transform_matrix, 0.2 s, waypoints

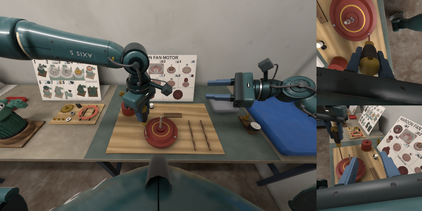R 443 -190 1091, 38 88 -28, 90 -29 32, 50. L 386 56 1017, -1 0 -100, -88 48 1, 32. Base. Head 0 45. Camera 111 0 1337, 71 0 -70, 0 -100 0
right matrix: -0.194 0.903 0.383 0.443 0.376 -0.292 0.879 -0.190 0.906 0.315 -0.283 1.091; gripper: 0.050
left matrix: -0.484 -0.875 -0.008 0.386 -0.875 0.484 0.000 0.056 0.004 0.007 -1.000 1.017; gripper: 0.032
base: 0.000 0.000 0.000
head: 0.001 0.779

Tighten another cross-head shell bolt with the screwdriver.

right matrix: -0.195 0.903 0.383 0.443 0.376 -0.292 0.879 -0.190 0.906 0.315 -0.283 1.091
left matrix: -0.025 -1.000 -0.001 0.386 -1.000 0.025 0.007 0.055 -0.007 0.001 -1.000 1.018; gripper: 0.018
